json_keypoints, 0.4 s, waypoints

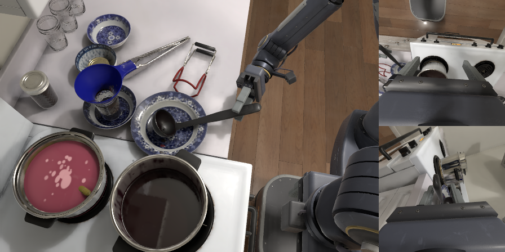R 479 -111 981, 32 93 -16, 27 8 96, 42. L 391 213 1209, 0 0 -100, 0 100 0, 110. Camera 545 300 1678, 7 -44 -89, -98 -19 1
{"right": {"points": [441.5, -223.3, 1000.6, 470.9, -113.5, 951.0, 487.7, -108.7, 1010.8]}, "left": {"points": [391.2, 213.4, 1328.5, 391.0, 278.4, 1208.5, 391.0, 148.4, 1208.6]}}

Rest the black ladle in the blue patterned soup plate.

{"right": {"points": [441.8, -225.3, 1000.3, 471.2, -115.5, 950.1, 488.2, -110.6, 1011.7]}, "left": {"points": [391.4, 213.8, 1328.7, 391.3, 278.7, 1208.7, 391.3, 148.7, 1208.8]}}
